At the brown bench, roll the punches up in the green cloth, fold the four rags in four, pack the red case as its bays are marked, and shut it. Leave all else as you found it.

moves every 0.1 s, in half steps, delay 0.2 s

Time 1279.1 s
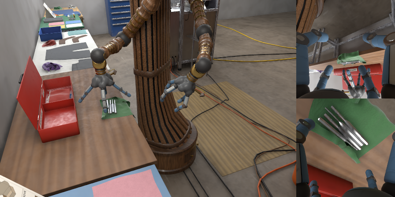C531 R429668534500600500518500402188t500397679i646500658m500605679r355500658e453603635 L528666526445582515537540416119t500570679i570500679m500431679r431500679e588592617

Rt500504500m500488500
Rt500505500m500488500
R499500502t500506500m500488500
R499502502t500507500m500488500
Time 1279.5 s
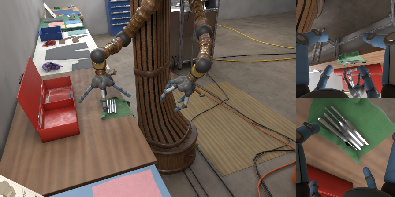C531 R429668534500600500518500402163t500407679i646500658m500590679r355500658e453603635 L528666526445582515537540416119t500570679i570500679m500431679r431500679e588592617

R499502502t500508500m500488500
Rt500508500m500488500
R499502502t500508500m500489500
Rt500508500m500495500
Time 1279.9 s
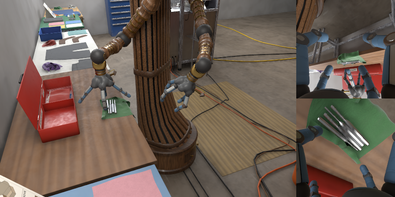C531 R429669534500600500518500402140t500416679i646500658m500575679r355500658e453603635 L528666526445582515537540416119t500570679i570500679m500431679r431500679e588592617

Rt500508500m500497500
R501500503t500508500
R499502502t500499500m500498500
Rt500502499i498500501m500494499r502500502
